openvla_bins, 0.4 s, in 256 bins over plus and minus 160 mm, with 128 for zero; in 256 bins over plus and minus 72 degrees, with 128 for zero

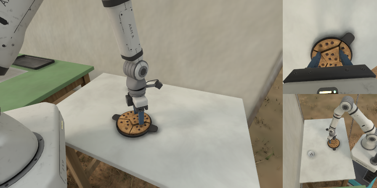R -12 97 636, 3 83 56, 32 52 -79, 60. Base. Camera 469, -3 -83 -56

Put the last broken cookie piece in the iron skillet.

128 130 130 128 128 128 174 128 128 128
